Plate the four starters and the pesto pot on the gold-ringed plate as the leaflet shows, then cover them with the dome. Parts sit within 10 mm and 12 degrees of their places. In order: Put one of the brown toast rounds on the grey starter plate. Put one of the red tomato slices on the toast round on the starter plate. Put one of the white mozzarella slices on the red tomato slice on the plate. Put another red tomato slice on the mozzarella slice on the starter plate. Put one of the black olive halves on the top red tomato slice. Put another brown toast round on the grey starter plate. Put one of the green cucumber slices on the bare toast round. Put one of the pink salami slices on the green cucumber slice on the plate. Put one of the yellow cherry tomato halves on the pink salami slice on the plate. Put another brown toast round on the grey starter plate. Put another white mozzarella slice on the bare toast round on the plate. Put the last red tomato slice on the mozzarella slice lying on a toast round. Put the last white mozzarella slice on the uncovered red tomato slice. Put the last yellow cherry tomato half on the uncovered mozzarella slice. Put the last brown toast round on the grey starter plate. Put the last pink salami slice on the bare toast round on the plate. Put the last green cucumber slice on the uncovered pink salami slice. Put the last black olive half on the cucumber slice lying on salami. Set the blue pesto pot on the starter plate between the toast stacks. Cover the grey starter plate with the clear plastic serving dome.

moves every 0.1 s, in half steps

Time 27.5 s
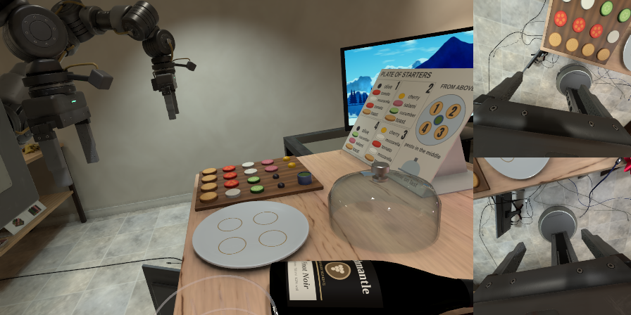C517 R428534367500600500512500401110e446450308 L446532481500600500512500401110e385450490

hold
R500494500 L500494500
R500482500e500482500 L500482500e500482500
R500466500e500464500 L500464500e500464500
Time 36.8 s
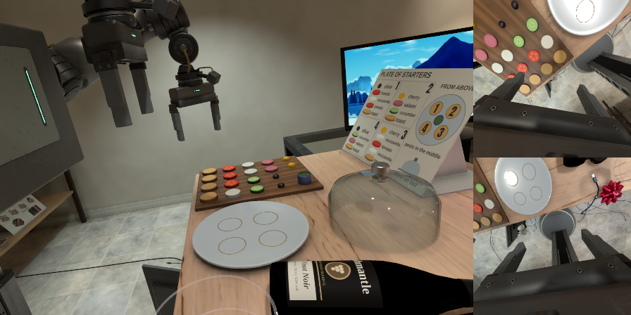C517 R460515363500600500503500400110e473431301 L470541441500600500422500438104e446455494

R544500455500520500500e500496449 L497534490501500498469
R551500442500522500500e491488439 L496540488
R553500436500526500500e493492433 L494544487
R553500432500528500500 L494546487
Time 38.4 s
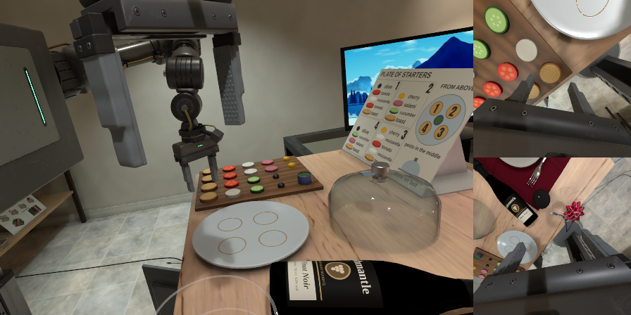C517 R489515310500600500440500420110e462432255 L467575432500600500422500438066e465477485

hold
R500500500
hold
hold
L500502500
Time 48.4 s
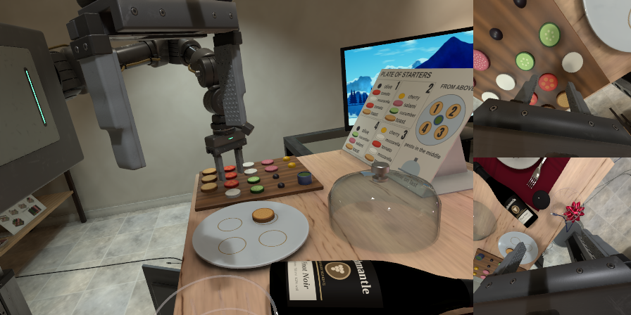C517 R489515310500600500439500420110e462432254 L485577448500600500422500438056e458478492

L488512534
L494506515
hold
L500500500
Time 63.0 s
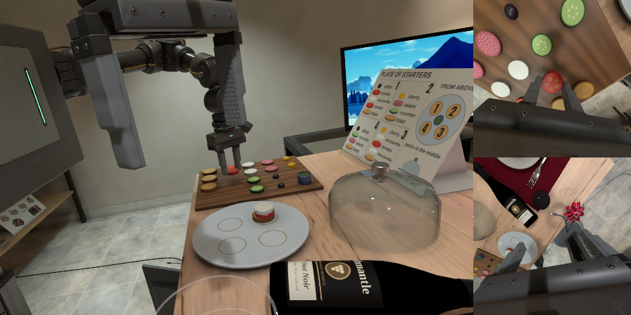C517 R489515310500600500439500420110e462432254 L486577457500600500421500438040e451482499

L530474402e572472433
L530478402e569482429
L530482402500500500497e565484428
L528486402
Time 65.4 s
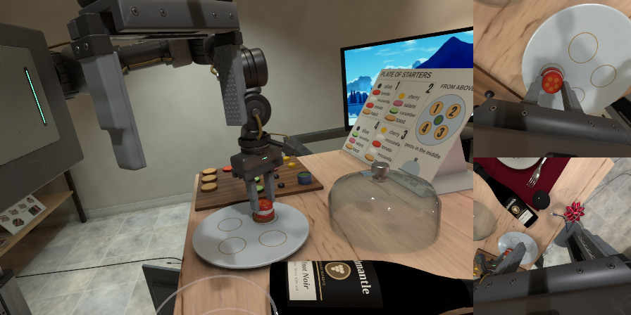C517 R490515310500600500439500420110e462432254 L504578399500600500421500438038e485483450

hold
hold
hold
hold
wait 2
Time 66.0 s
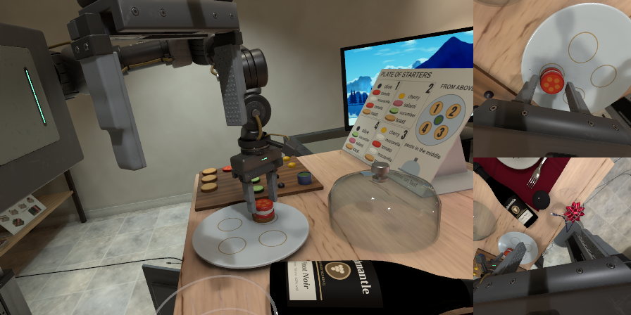C517 R490515310500600500439500420110e462432254 L504579399500600500421500438055e485483450

L502482505
L504466512500500500483
L511456534
L522458557
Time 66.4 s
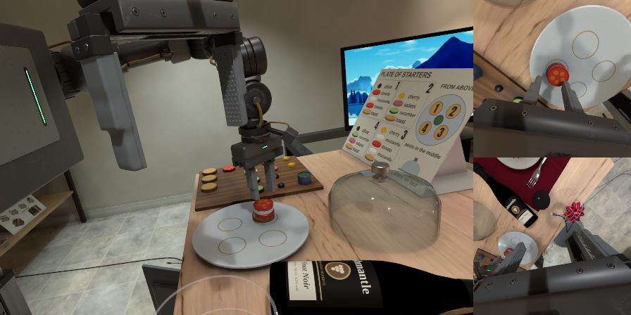C517 R490515310500600500439500420110e462432254 L506572403500600500421500438038e483479453

L530472579e476472553
L536490592
L540506600
L539516597
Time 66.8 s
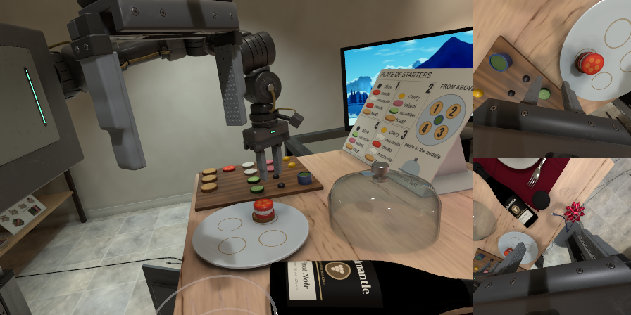C517 R490515310500600500439500420110e462432254 L514571422500600500421500439038e479476464

L533524589
L528524570499500497500
L518522549
L510516529
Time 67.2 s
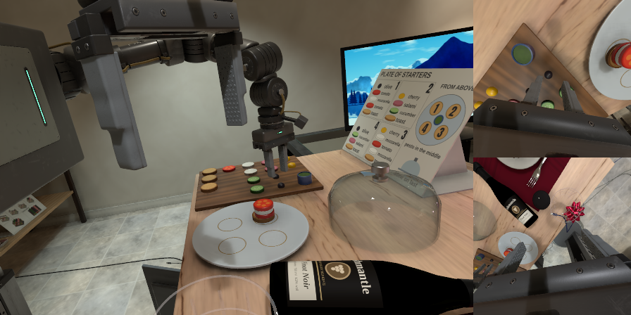C517 R490515310500600500439500420110e462432254 L519575435500600499421500439038e475480471

L506508513
hold
hold
hold
hold
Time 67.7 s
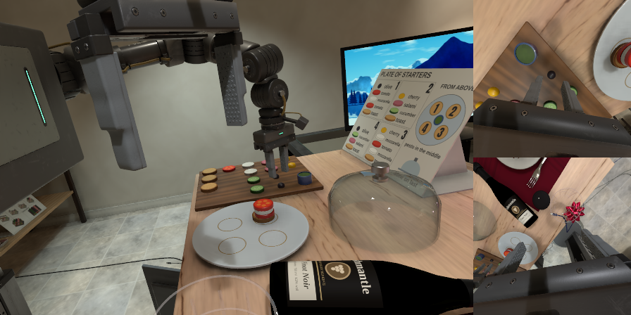C517 R490515310500600500439500420110e462432254 L519576436501600499421500439038e475481471

L502528501502498501500
L502552501e511528487
L502550501
L502526501500500500478
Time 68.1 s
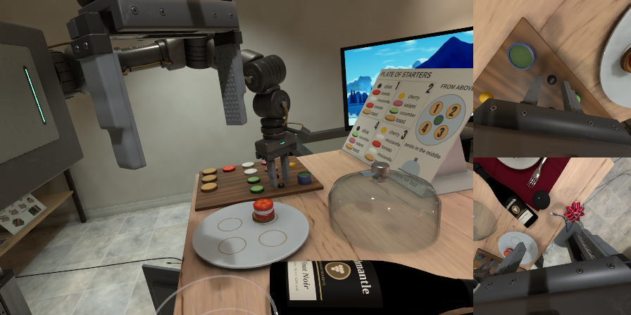C517 R490515310500600500439500420110e462431254 L520583436500600500422500438038e477485469

L500512500
hold
hold
hold
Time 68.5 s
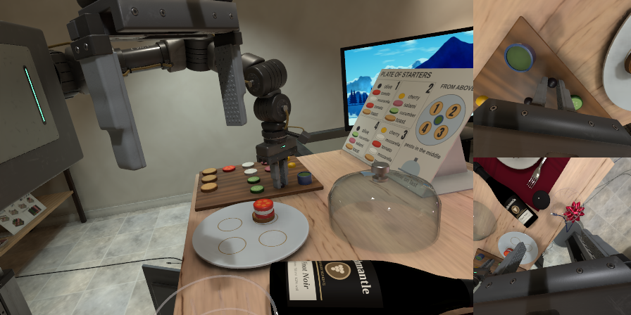C517 R489515310500600500439500420110e462431254 L520585436500600500422500438019e477486469

hold
L498498499
L496484494
L493468485
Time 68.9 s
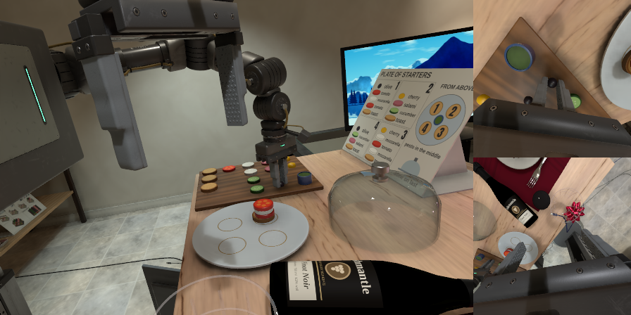C517 R490515310500600500439500420110e462431254 L519583436500600500422500438019e477485469

L487456465
L478450445
L469452427
L466456413e515468461
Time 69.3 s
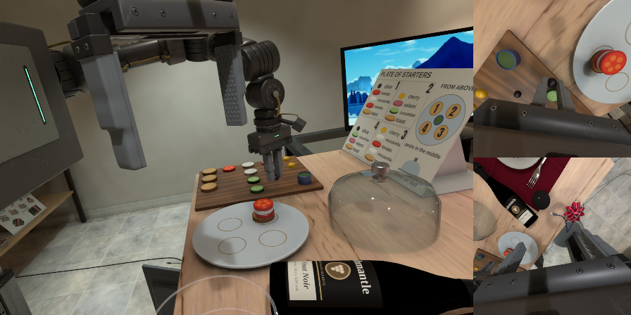C517 R490515310500600500439500420110e462431254 L515574426500600500422501438019e478480467

L461466403
L461476404
L463490414
L467500426
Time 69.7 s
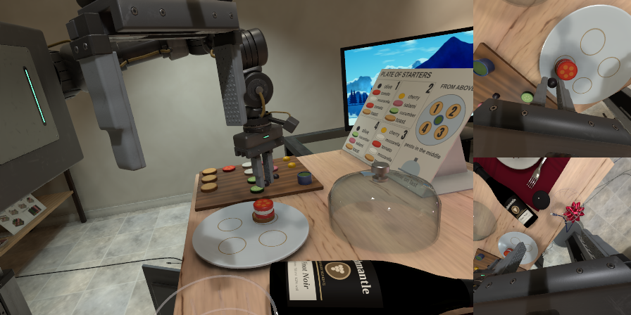C517 R490515310500600500439500420110e462432254 L507569405500600500422501438019e482476456

L479508447
L486510467
L494508487
hold
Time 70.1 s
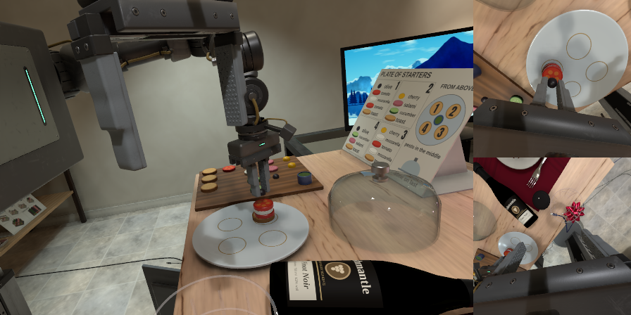C517 R490515310500600500439500420110e462432254 L504571399500600500422500438019e484478451

L500500500
hold
hold
L500514500
L500528500
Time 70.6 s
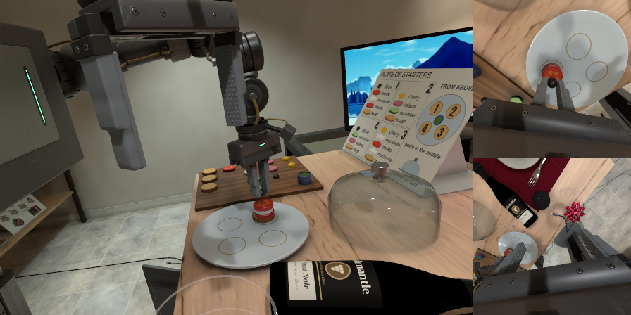C517 R490515310500600500439500420110e462432254 L504572399500600500422500438019e484479451

L500530500e503516497
L500518500e502506494
L500508500
L500504500500500500510
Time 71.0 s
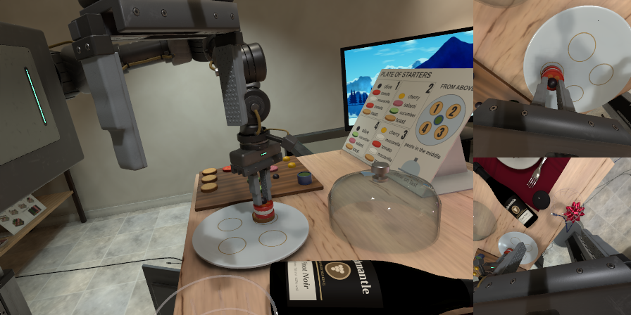C517 R490515310500600500439500420110e462432254 L504576399500600500422500438019e484481450

hold
hold
hold
hold
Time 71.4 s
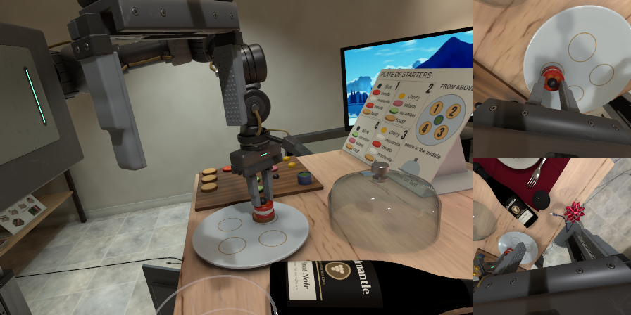C517 R490515310500600500439500420110e462432254 L504576399500600500422500438029e484481450

hold
L497482503
L492464510500500500533
L479454528
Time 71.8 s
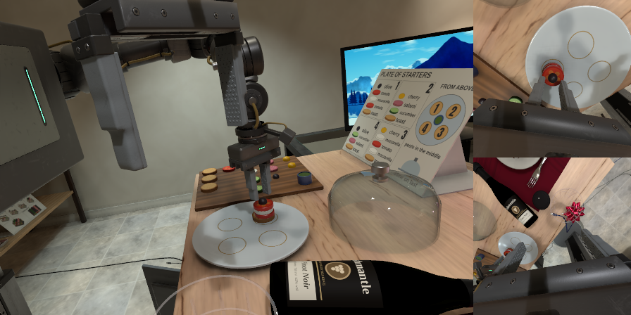C517 R490515310500600500439500420110e462432254 L503572400500600500422500438029e484479451

L463458548
L448470571
L439488584e457484587
L435502589
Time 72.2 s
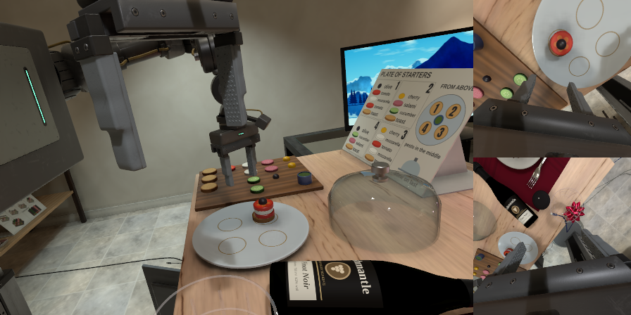C517 R489515310500600500439500420110e462432254 L493567415500600500422500438062e477474466

L435512589
L435520589
L436526587
L437528585
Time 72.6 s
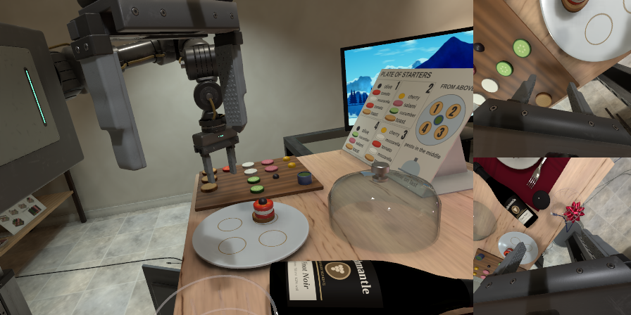C517 R490515310500600500439500420110e462432254 L481570431500600500422500438062e466477484

L439530584500502500500
L445532575e433524567
L454528562
L468520541
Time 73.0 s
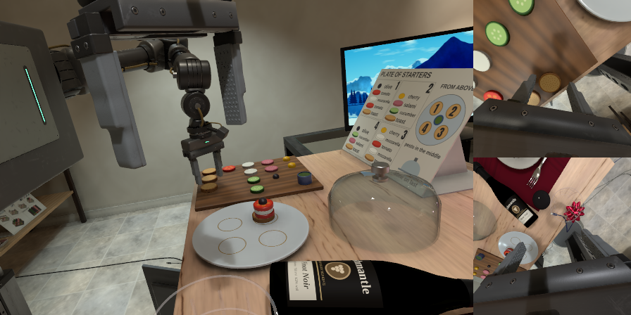C517 R489515310500600500439500420110e462431254 L469577448500600500421500439062e452483498

L480514527
L491508512
hold
hold
hold
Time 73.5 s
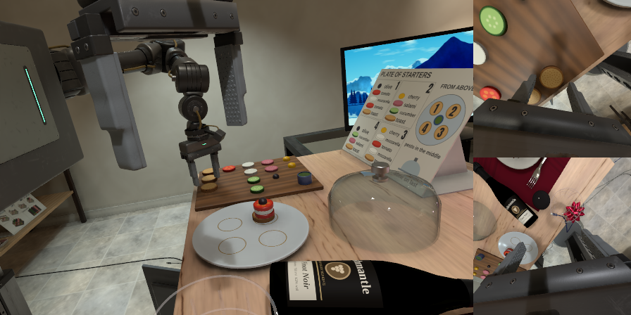C517 R490515310500600500439500420110e462432254 L467579450500600500421500439062e448484501

L502516501500498500497
L502532501
L502532501
L500520500500500500497
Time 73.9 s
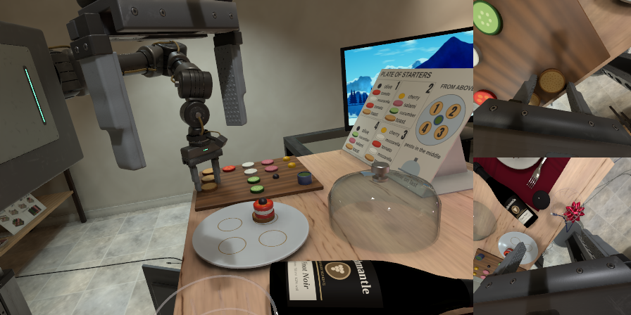C517 R490515310500600500439500420110e462432254 L467583450500600500422500438059e449488501

L500510500
L500504500500500500497
hold
L498500499500500500497
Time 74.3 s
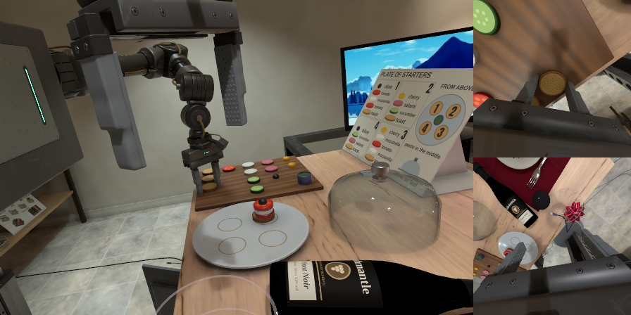C517 R490515310500600500439500420110e462432254 L467585450500600500422500438053e449489501

hold
L500500500500500500497
hold
L501496498
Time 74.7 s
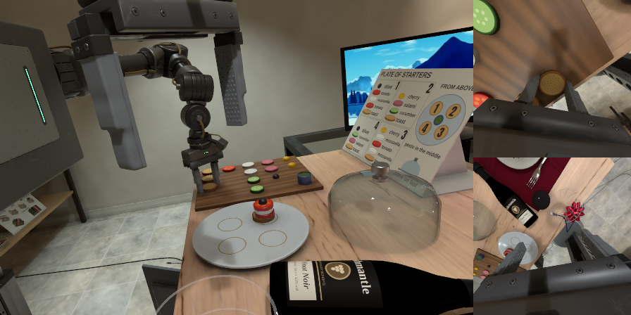C517 R490515310500600500439500420110e462432254 L467585450500600500422500438049e449489501

L505484491500500500497
L512472479
L525464456
L532462435500500500497e561464446
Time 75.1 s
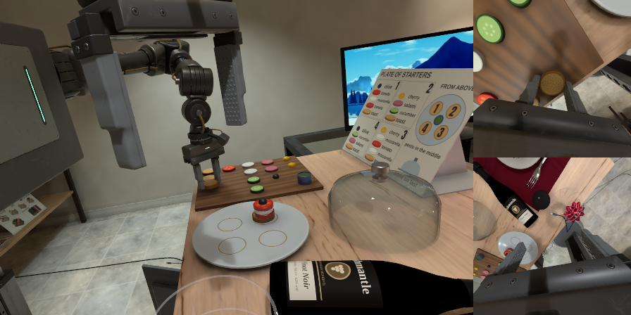C517 R489515310500600500439500420110e462432254 L470580446500600500422500438047e453485497

L544462416
L551466408
L554472400
L554476400500500500497
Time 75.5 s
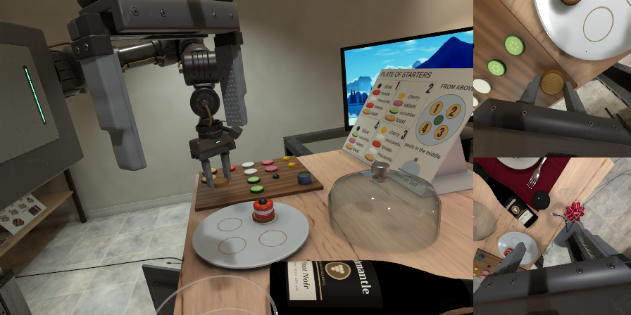C517 R490515310500600500439500420110e462431254 L478574430500600500422500438045e469479481

L552478400
L554480399e552482406
L554484399e545484401
L554488400e539490399
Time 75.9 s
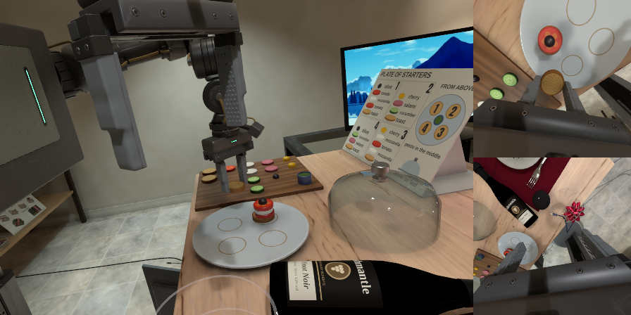C517 R490515310500600500439500420110e462432254 L490570409500600500422500438044e480476461

L554492399e535496400
L553496402498500499497e528502402
L548502411
L540506427
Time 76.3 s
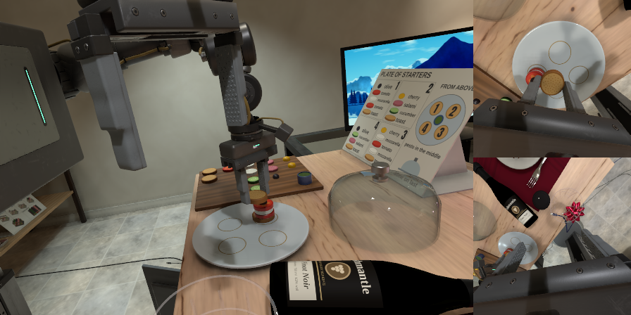C517 R490515310500600500439500420110e462432254 L502568386499600500422500438043e486476440

L528508448
L518508468
hold
L501502496
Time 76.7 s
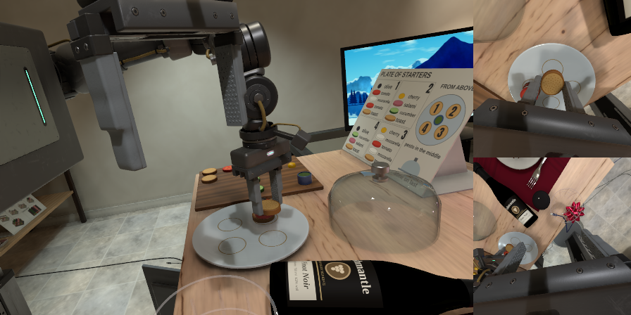C517 R490515310500600500439500420110e462432254 L506570378500600500422500438042e487478432

hold
hold
hold
L502536501
